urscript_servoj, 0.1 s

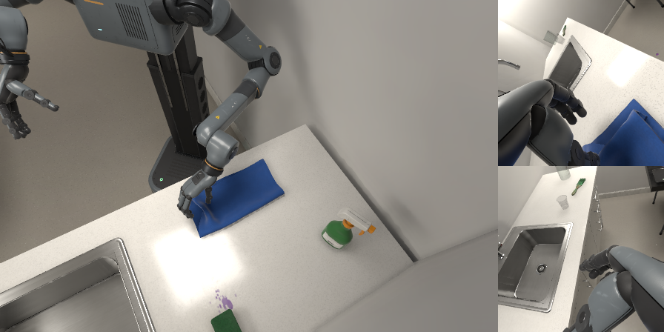R joints 45 62 -26 133 -123 90 -44, 477 -66 1264, 33 69 -65, 61 -68 -41, 96, tips 17 -13 122, 29 106 124, 6 107 125, -18 107 121. L joints -20 42 -4 122 44 -46 -35, 478 330 986, 33 16 -93, -70 70 -13, 52, tips 17 -12 123, 27 -81 125, 6 -81 124, -16 -81 121. Torso joints 835. Camera 781 560 1890, -47 -11 -88, -28 96 3
servoj([0.7801, 1.0844, -0.4521, 2.3176, -2.1494, 1.5779, -0.7700]) # right
rq_move(0) # right
set_thumb([0.017, -0.013, 0.122]) # right
set_index([0.029, 0.106, 0.124]) # right
set_middle([0.006, 0.107, 0.125]) # right
set_ring([-0.018, 0.107, 0.121]) # right
servoj([-0.3481, 0.7274, -0.0646, 2.1357, 0.7654, -0.7959, -0.6125]) # left
rq_move(116) # left
set_thumb([0.017, -0.012, 0.123]) # left
set_index([0.027, -0.081, 0.125]) # left
set_middle([0.006, -0.081, 0.124]) # left
set_ring([-0.016, -0.081, 0.121]) # left
set_torso([0.835])

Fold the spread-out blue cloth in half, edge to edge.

servoj([0.7788, 1.0858, -0.4507, 2.3186, -2.1484, 1.5770, -0.7702]) # right
servoj([-0.3618, 0.7102, -0.1046, 2.1527, 0.6801, -0.8342, -0.5750]) # left
rq_move(117) # left
set_middle([0.006, -0.081, 0.125]) # left
